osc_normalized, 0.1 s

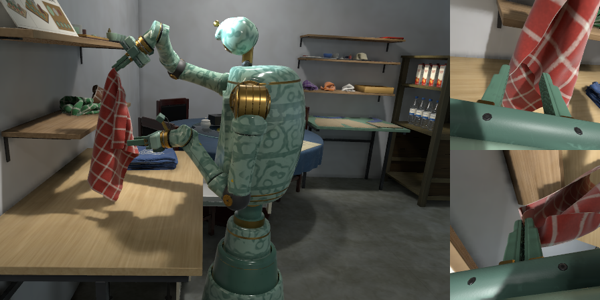R 536 -98 1340, 77 2 -64, -64 -1 -77, 3. L 454 -10 1078, 95 -25 -17, -25 -97 1, 43. Base. Camera 153 1247 1397, -3 -97 -26, -100 2 5

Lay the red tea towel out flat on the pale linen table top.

[0.000, 0.000, 0.000, 0.000, 0.000, 0.000, 1.00, 0.020, 0.021, -0.008, 0.058, -0.012, -0.014, 0.22, 0.000, 0.000, 0.000]
